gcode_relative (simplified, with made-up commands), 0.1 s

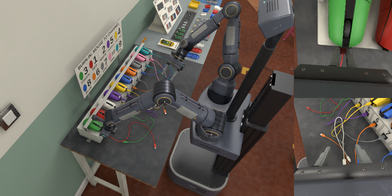R 408 -87 153, 24 67 -71, 94 -33 1, 64. L 592 398 45, 26 0 -97, 1 -100 0, 15. Base. Camera 151 875 1187, 23 -57 -79, -91 -40 2

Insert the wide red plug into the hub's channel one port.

T2 G91 G1 X-0.8 Y0.5 Z0.7 A0.1 B0.1 C0.1 S0.4
